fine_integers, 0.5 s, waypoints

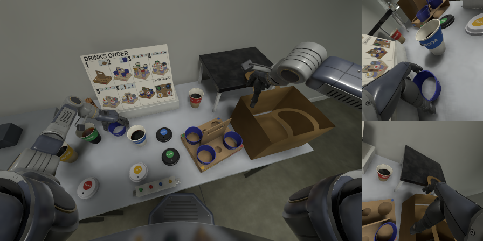R 501 -279 322, -1 0 -100, 98 -20 -1, 96, tips 15 -12 123, 23 106 124, 6 106 126, -10 40 66, -21 39 59. L 513 366 44, 0 0 -100, -25 97 0, 96, tips 15 12 123, 23 -106 124, 6 -106 125, -10 -40 66, -21 -39 60. Base. Head 0 56. Camera 105 0 721, 56 0 -83, 0 -100 0
50120,-27922,32219,-24317,-19869,109,9600,1479,-1202,12287,2344,10558,12402,646,10600,12553,-973,4016,6579,-2131,3866,5919,51337,36574,4410,-3987,31147,58,9600,1528,1231,12290,2336,-10622,12402,613,-10589,12548,-1028,-4007,6607,-2141,-3918,5976,0,0,0,-4,9775

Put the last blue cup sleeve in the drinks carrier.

50118,-27920,32220,-24311,-19864,96,9600,1461,-1261,12315,2322,10566,12434,640,10600,12550,-977,4007,6580,-2079,3874,5886,51340,36573,4407,-3987,31150,54,8751,1531,583,12461,2334,-10023,12574,608,-9664,12544,-1039,-4004,6546,-2107,-3921,5994,6,-5,-2,-7,9771
